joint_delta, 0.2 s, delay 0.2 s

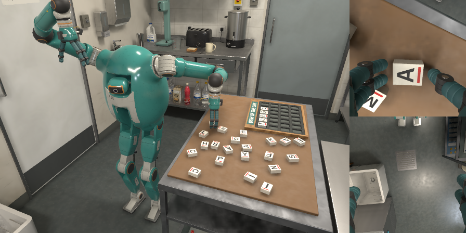R joints 125 43 -60 83 121 -115 -12, 370 -40 387, 0 0 -100, 0 100 0, 126, tips 0 -75 146, 12 74 147, -12 74 147. L joints -52 47 64 132 -98 103 -164, 62 535 35, 1 -1 -100, -91 -41 -1, 54, tips 0 36 146, 12 -35 147, -12 -35 147. Torso joints 483. Base. Camera 1171 858 679, -79 -39 -47, -43 90 -2

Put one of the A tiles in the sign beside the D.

L500500500500500500505482t500490500i500508500m500510500 B500500500
